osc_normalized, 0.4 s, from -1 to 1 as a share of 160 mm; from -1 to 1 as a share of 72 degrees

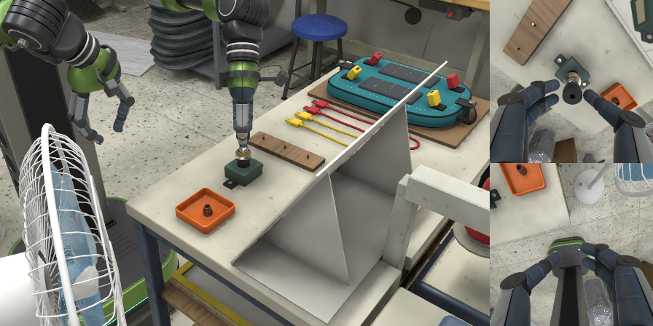R 514 -108 163, 0 0 -100, -7 -100 0, 27, tips 0 -23 145, 12 21 146, -12 21 147. L 635 117 110, -2 0 -100, 71 -71 -1, 33, tips 0 26 145, 12 -25 146, -12 -25 147. Base. Camera 1241 -461 647, -58 56 -59, 70 72 -1

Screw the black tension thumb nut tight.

[0.000, 0.000, 0.000, 0.000, 0.000, 0.000, 0.57, 0.000, 0.000, 0.000, 0.000, 0.000, 0.000, 0.000, 0.000, 0.000, 0.003, 0.003, 0.002, 0.001, -0.004, 0.166, 0.70, 0.000, -0.049, -0.013, 0.000, 0.039, -0.004, 0.000, 0.044, -0.008, 0.000, 0.000, 0.000]
